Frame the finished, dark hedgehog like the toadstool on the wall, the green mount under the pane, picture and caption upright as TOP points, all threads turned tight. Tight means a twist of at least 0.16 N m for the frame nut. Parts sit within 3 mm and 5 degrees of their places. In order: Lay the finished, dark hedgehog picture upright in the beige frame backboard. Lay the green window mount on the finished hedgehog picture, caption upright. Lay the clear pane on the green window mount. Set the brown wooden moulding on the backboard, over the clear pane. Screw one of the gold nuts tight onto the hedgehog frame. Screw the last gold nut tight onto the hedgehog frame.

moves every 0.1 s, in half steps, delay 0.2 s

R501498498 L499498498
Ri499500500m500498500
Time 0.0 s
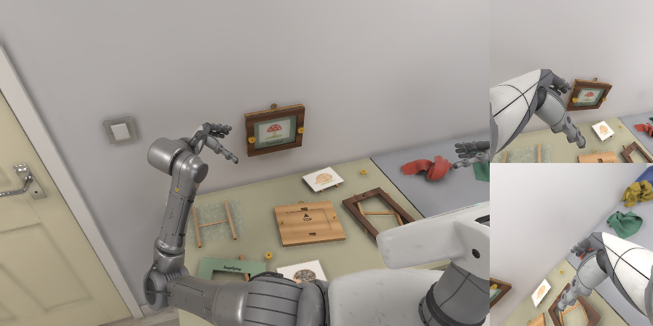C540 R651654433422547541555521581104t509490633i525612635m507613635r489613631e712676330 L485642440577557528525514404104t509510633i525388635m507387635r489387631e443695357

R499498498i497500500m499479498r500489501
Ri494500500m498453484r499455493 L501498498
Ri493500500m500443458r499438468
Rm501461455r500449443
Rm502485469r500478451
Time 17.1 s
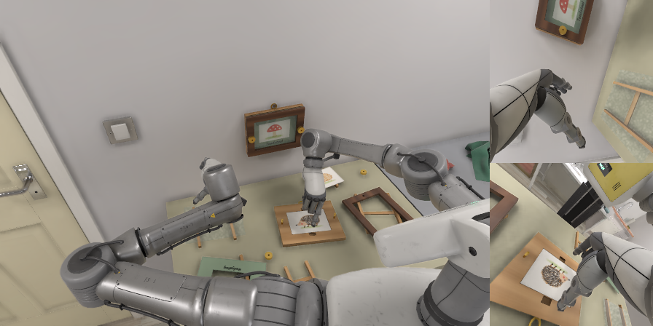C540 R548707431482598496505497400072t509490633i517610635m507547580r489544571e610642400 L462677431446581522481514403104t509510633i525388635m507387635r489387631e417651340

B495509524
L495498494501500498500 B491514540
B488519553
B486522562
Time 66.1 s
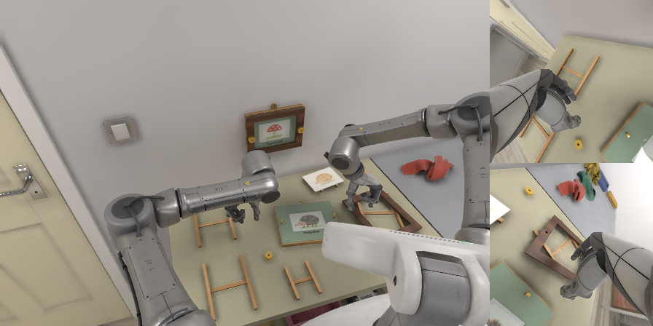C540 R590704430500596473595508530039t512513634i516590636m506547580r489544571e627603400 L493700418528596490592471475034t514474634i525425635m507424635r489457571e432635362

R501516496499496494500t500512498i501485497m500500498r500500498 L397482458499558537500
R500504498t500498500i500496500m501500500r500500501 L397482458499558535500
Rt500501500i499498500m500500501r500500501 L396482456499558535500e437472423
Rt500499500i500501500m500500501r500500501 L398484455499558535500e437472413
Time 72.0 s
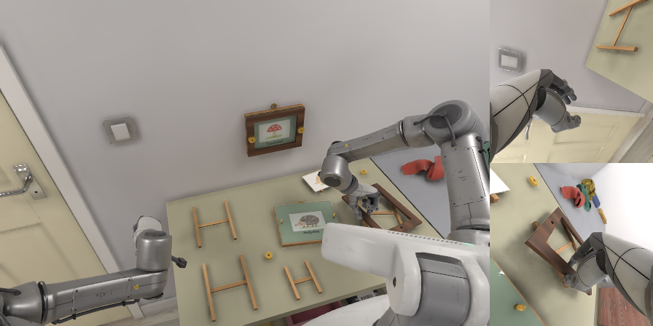C540 R594714430517594470593496538009t516533634i519566635m507549568r489547560e619610404 L418694390443581511500514401034t514474634i525425635m507424635r489457571e392620299

R472460486501486498500t505530489
R451464477501472498500e463470499
R434482465501456498500e447474503
R428496460501446498500e441482504
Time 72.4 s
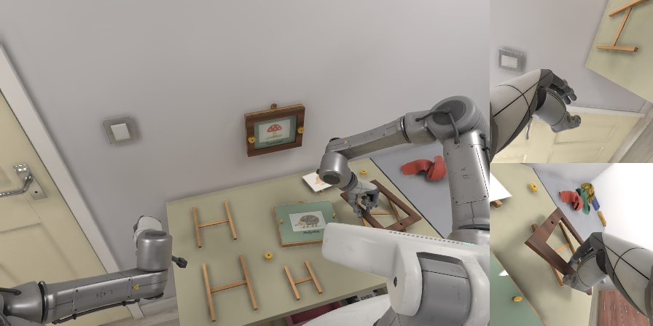C540 R591708429519594471591495542009t516533634i519566636m507549568r489547560e618606404 L418694390443581511500514401034t514474634i525425635m507424635r489457571e392620299

R430500460501444498500e439486503
R433500463501444498500e438486501
R436500467502444500500e442488498
R439500470502444500500
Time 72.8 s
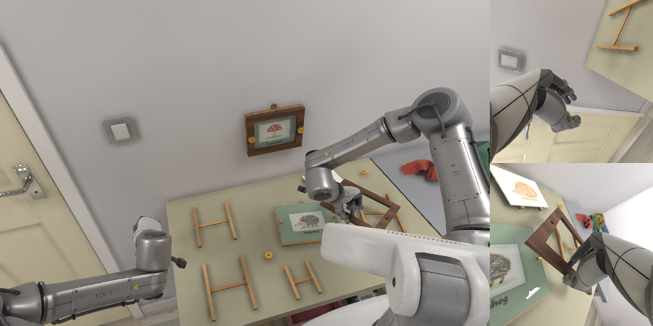C540 R577706421529594481568493573009t516533634i519566636m507549568r489547560e606601404 L418694390443581511500514401034t514474634i525425635m507424635r489457571e392620299

R441502471502444500500
R443500477504446499500
R446500481504448499500
R451502485502458500500
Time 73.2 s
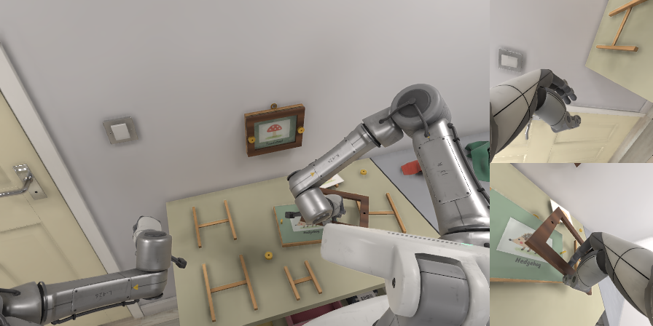C540 R563707415535593497531491595009t516533634i519566636m507549568r489547560e594598403 L418694390443581511500514401034t514474634i525425635m507424635r489457571e392620299

R456502490500472500500
R466504494500484500500
R481508497
R493508498t507530488i503471487
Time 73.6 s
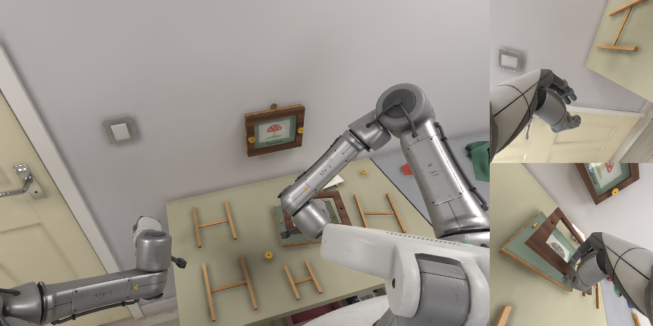C540 R552707413536593509502490599009t516533634i519566636m507549568r489547560e585597402 L418694390443581511500514401034t514474634i525425635m507424635r489457571e392620299

R501502498502500501500
Rt507530488
Rt507530488
R502498500t507530488
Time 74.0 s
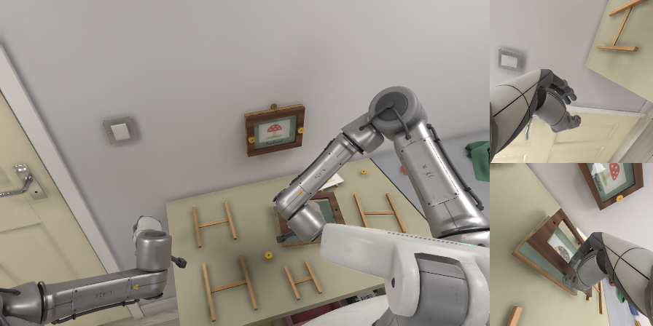C540 R548709412535593511497490599009t516533634i517566635m507549568r489547560e583598402 L418694390443581511500514401034t514474634i525425635m507424635r489457571e392620299

Rt507529488
Rt507529488
hold
hold
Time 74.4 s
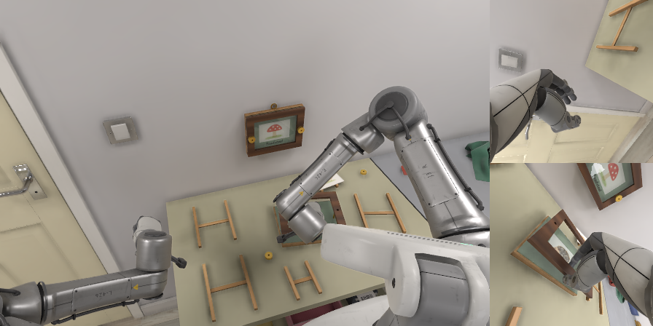C540 R548709413535593511497489599009t516533634i517566635m507549568r489547560e583598402 L418694390443581511500514401034t514474634i525425635m507424635r489457571e392620299

hold
R502504500499494502500
R504510499497490503500
R506510499496490501500
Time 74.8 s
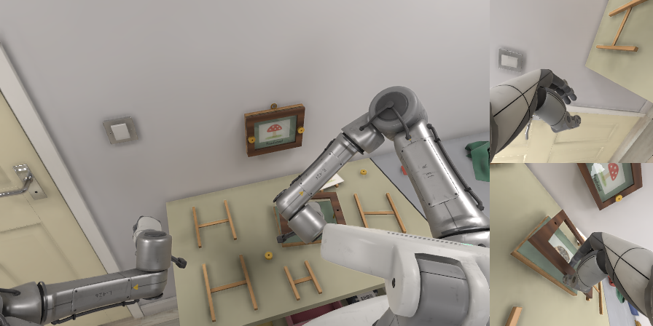C540 R548709413535593511496489599008t516533633i517567635m507549568r489547560e583598402 L418694390443581511500514401034t514474634i525425635m507424635r489457571e392620299

R504508501498490500500
R504506499499494502500
R502506500
R502506500
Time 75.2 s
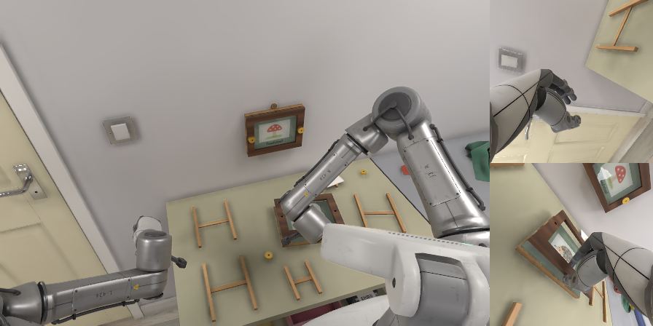C540 R548712413533594511489492599008t516533633i517567635m507549568r489547560e585599403 L418694390443581511500514401034t514474634i525425635m507424635r489457571e392620299

R502506500
R501504498
R503504497
hold
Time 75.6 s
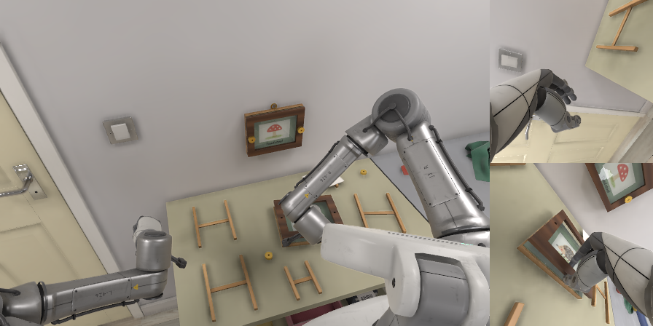C540 R548714413532594511489492599008t516533633i517567635m507549568r489547560e585600403 L418694390443581511500514401034t514474634i525425635m507424635r489457571e392620299

hold
hold
R502504500
R502512500
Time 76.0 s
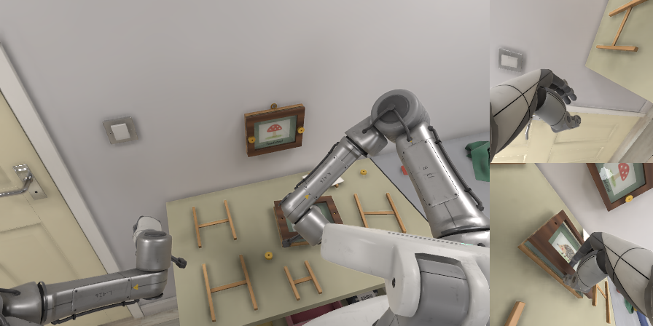C540 R548714413532594511489492599008t516533633i517567635m507549568r489547560e585601403 L418694390443581511500514401034t514474634i525425635m507424635r489457571e392620299

R502514500
R501512498
R501506498
hold
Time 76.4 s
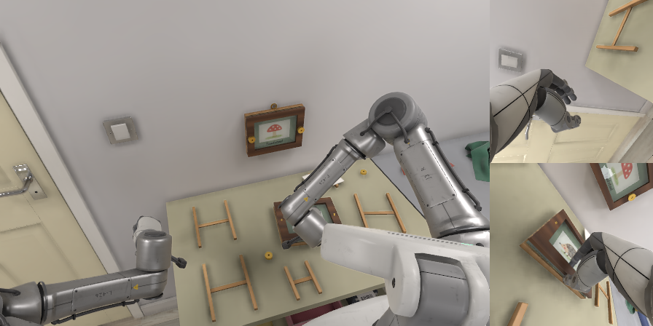C540 R548717413533594511489492599008t516533633i517566635m507549568r489547560e584603404 L418694390443581511500514401034t514474634i525425635m507424635r489457571e392620299

R501502498500500500500
hold
hold
hold
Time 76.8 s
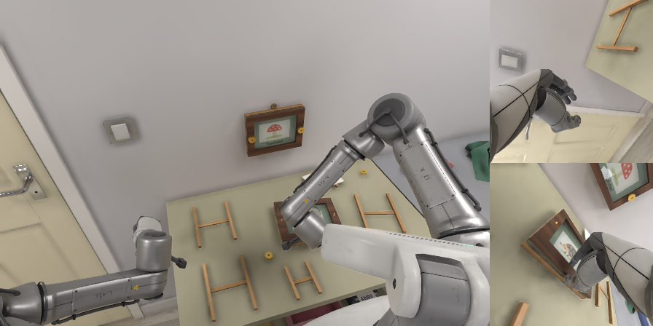C540 R548717413533594512489492599008t516533633i517567635m507549568r489547560e584604404 L418694390443581511500514401034t514474634i525425635m507424635r489457571e392620299

hold
hold
R502502500
hold
hold
R501502498
R501502496
hold
hold
R503502497
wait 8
R501502498500500498500
R501502496499500496500
R503502495499500496500
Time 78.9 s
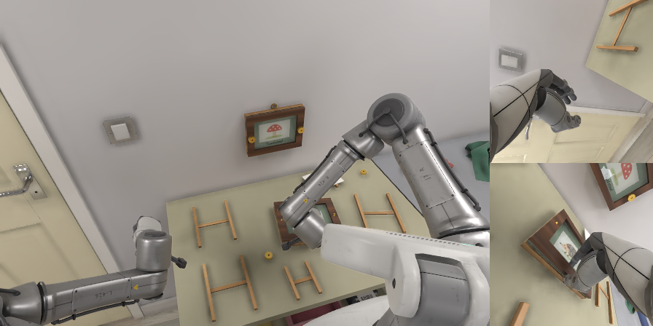C540 R548717413533594512489492599008t516533633i517567635m507549568r489547560e584604404 L418694390443581511500514401034t514474634i525425635m507424635r489457571e392620299

hold
R503502497500500498500
R503502497501500496500t505528489
hold
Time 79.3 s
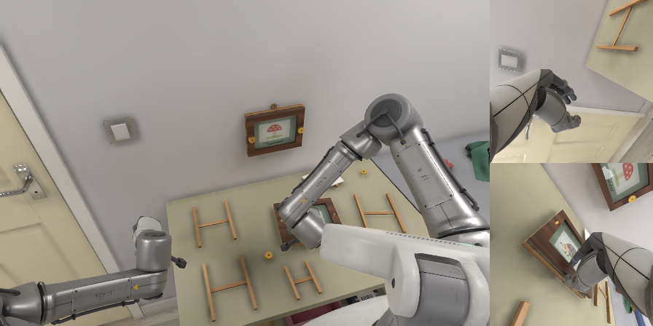C540 R548717413535593512488492599008t516533633i517567636m507549568r489547560e582604404 L418694390443581511500514401034t514474634i525425635m507424635r489457571e392620299

R501502498
hold
hold
R502498500500500500500
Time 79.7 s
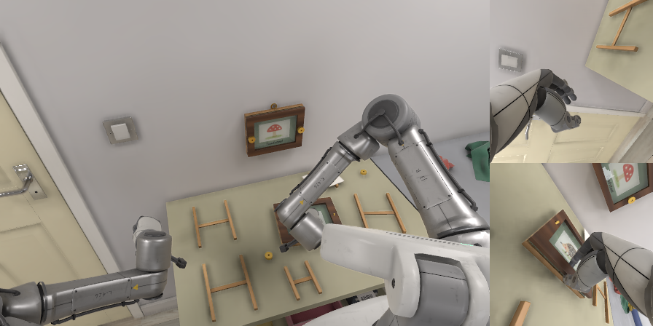C540 R548717413537592512488491599008t516533633i517567636m507549568r489547560e581604404 L418694390443581511500514401034t514474634i525425635m507424635r489457571e392620299

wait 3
Rt503517494i503481493
Rt500503499i500497499
Rt500499500i500501500
hold
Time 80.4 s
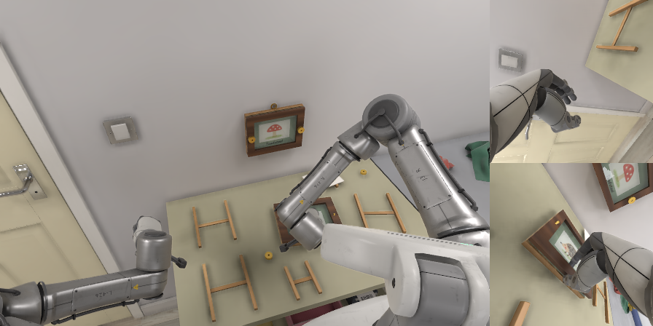C540 R548717413537592512488492599009t516533633i517567636m507549568r489547560e581604404 L418694390443581511500514401034t514474634i525425635m507424635r489457571e392620299

Ri500500499
Rt500499500i500500499
Rt500497500i500503500
Rt499493500i500508500m500500502r500498504
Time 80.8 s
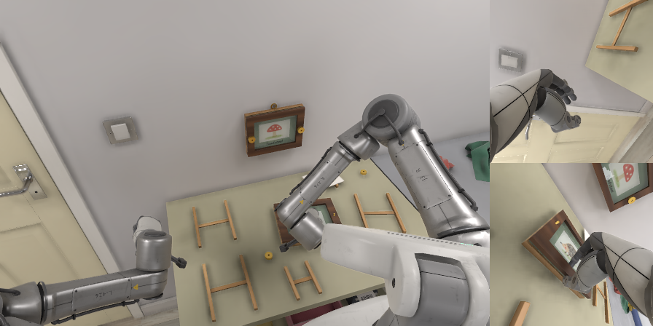C540 R548717413537592512488492599012t515531634i516569636m507549568r489547560e581604404 L418694390443581511500514401034t514474634i525425635m507424635r489457571e392620299

Rm500499508r500499505
Rt500498500i500504500m500500506r500499506
R503500497m500500507r500499506
R503502497i500499500m500499505
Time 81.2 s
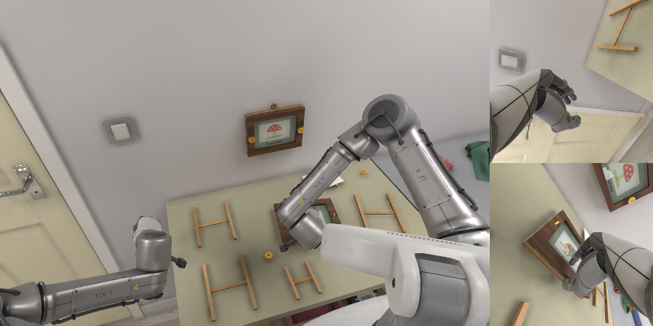C540 R548717413537592512488492599022t514524634i516577635m507548573r489546565e581604404 L418694390443581511500514401034t514474634i525425635m507424635r489457571e392620299

R502498500498500500500m500500502r500498504
R502490500m499500502r500499502
R503478497
R503462497m500500502
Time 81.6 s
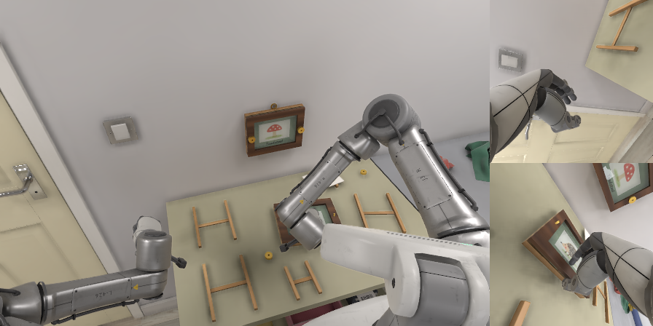C540 R548717413537592512488492599020t514525634i516576635m507547578r489544571e581604404 L418694390443581511500514401034t514474634i525425635m507424635r489457571e392620299

R501456498
R502464500m500500501
R502480500
R502490500
